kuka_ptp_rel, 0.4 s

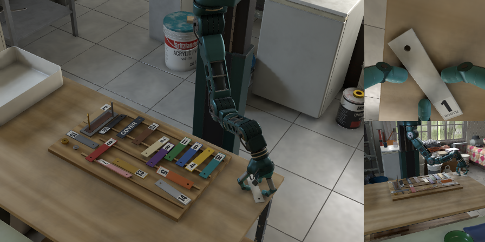R joints -46 33 85 15 -80 160, 426 397 0, 0 0 -100, -36 -93 0, 50, tips 0 -33 138, 29 17 138, -29 17 138. Torso joints 613. Base. Camera 1652 707 1326, -69 -35 -64, -48 88 3

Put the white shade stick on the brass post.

PTP_REL {A1 0.01, A2 -0.04, A3 0.10, A4 0.01, A5 -0.04, A6 0.01}
GRIP(41.7)
SET_thumb({thumb_x 0.0, thumb_y 1.2, thumb_z -0.3})
SET_index({index_x -3.5, index_y -2.5, index_z -1.9})
SET_middle({middle_x 4.8, middle_y -2.6, middle_z -1.8})
